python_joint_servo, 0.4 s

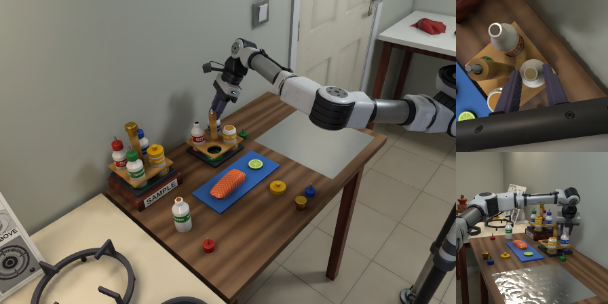R joints -54 101 88 78 -71 -89 101, 878 239 117, 27 41 -87, 83 -56 -1, 30. Torso joints 588. Base. Camera 207 989 735, 50 -61 -62, -79 -61 -5
arm.servo_j([-0.940, 1.764, 1.538, 1.358, -1.245, -1.558, 1.756])
arm.gripper.move(0.030)
torso.move(0.588)
base.move(0.000, 0.000, 0.000)

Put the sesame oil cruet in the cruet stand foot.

arm.servo_j([-0.943, 1.789, 1.542, 1.370, -1.271, -1.562, 1.747])
arm.gripper.move(0.031)
